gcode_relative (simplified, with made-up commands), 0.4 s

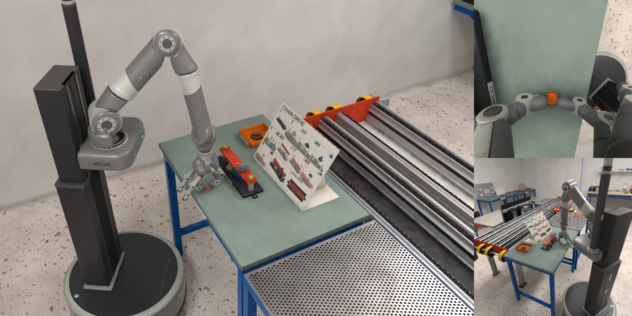R 437 49 15, 0 0 -100, -84 -54 0, 14, tips 0 -21 158, 30 116 164, 0 16 160, -30 115 164. Base. Camera 704 -1501 1352, -7 80 -60, 100 9 0

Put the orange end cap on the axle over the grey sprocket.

G91 G1 X30.7 Y11.6 Z57.6 A0.0 B0.0 C0.0 S0.0
M100 (index) 0.0 -9.3 5.9
M100 (ring) 0.0 -9.6 6.2
